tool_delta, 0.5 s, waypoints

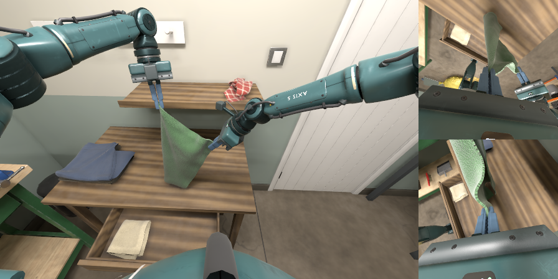R 12 378 414, -59 78 18, 29 0 96, 3. L -158 233 449, 9 97 -24, 96 -1 29, 2. Base. Head 3 40. Camera 1435, 0 64 77, 100 0 0

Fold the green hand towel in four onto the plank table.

R499517485505483493497 L512494517488489465498
